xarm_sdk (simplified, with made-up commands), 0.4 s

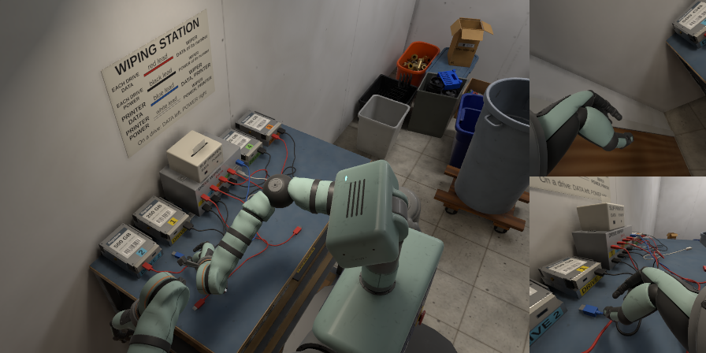R 546 -6 57, 74 7 -67, 10 -99 1, 9, tips 13 24 104, 13 55 105, 6 36 62. L 421 314 232, -8 16 -98, -91 -42 0, 16, tips 13 -19 104, 13 -59 105, 6 -36 62. Base. Camera -31 488 1132, 38 -59 -71, -84 -54 0
right.set_servo_cartesian([546.4, -6.1, 57.3, 179.6, -47.8, 6.3])
right.set_gripper_position(98)
right.move_thumb(12.9, 23.9, 104.2)
right.move_index(12.8, 55.2, 105.4)
right.move_middle(5.6, 36.3, 61.9)
left.set_servo_cartesian([421.3, 314.4, 231.9, 180.0, 10.1, -65.0])
left.set_gripper_position(169)
left.move_thumb(12.6, -19.3, 104.3)
left.move_index(12.6, -59.4, 105.3)
left.move_middle(5.6, -36.4, 62.2)
base.move(0.0, 0.0, 0.0)

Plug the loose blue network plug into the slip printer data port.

right.set_servo_cartesian([546.5, -7.5, 54.0, 179.9, -47.9, 6.3])
right.set_gripper_position(97)
right.move_thumb(12.9, 23.9, 104.3)
right.move_index(12.8, 54.7, 105.3)
right.move_middle(5.6, 36.3, 62.0)
left.set_servo_cartesian([421.3, 313.9, 232.0, 180.0, 10.2, -65.0])
left.move_thumb(12.7, -19.5, 104.2)
left.move_index(12.4, -59.3, 105.3)
left.move_middle(5.5, -36.9, 62.3)
